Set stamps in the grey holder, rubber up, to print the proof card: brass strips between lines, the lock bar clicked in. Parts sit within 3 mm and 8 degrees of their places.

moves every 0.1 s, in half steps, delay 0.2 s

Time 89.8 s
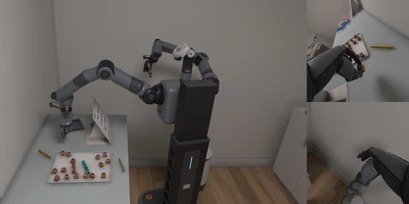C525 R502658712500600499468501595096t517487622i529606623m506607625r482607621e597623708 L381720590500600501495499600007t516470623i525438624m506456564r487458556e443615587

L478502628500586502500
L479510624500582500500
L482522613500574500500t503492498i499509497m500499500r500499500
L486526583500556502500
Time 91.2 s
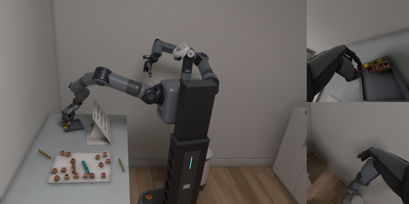C525 R502658712500600499468501595096t517487622i529606623m506607625r482607621e597623708 L375725627500600501572500570008t517470623i525438624m506455564r486457556e438625586

hold
L502506500500506500500
L502512500500508500500
L502518500500506500500
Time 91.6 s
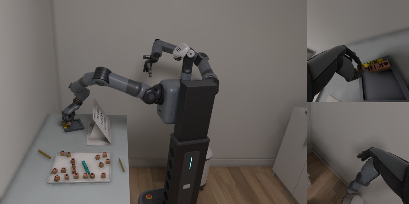C525 R502658712500600499468501595096t517487622i529606623m506607625r482607621e597623708 L375726627500600501574500568008t517470623i525438624m506455564r486457556e438625586

L502524500
L500526500
L500524502
L498518504
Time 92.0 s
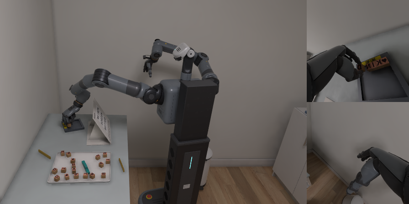C525 R502658712500600499468501595096t517487622i529606623m506607625r482607621e597623708 L376730627500600500575500566008t517470623i525438624m506455564r486457556e437629585

L498510504
L498504504
L498502504
L498502504
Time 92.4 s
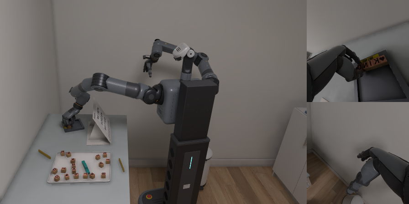C525 R502658712500600499468501595096t517487622i529606623m506607625r482607621e597623708 L375733627500600500575500566008t517470623i525438624m506455564r486457556e435633584

L498502502
hold
hold
Lt501495499i499504499
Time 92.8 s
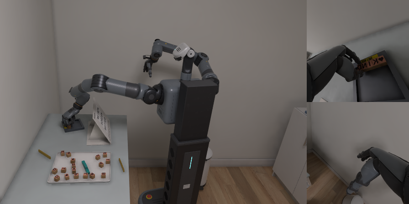C525 R502658712500600499468501595096t517487622i529606623m506607625r482607621e597623708 L375733628500600501575500566008t517471623i525438624m506455564r486457556e435635584

L500500500t500499500i500500501
Lt500501500i500499500
L500500500t500502500i500498500
Lt500502500i500498500
L500498500t500503500i500497500
L500490500i500496500
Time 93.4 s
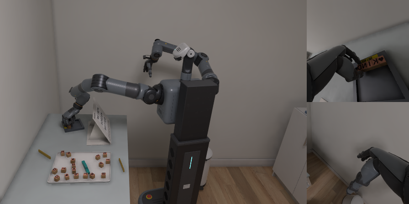C525 R502658712500600499468501595096t517487622i529606623m506607625r482607621e597623708 L375733628500600501575500566011t516473623i525436624m506455564r486457556e435634584

L500480500m500501502r500501502
L502458496500498500500i500498500m500500506r500502506
L506444485500494500500t500501500i500498500m500500506r500503507
L516448456500482500500m500500506r500502506
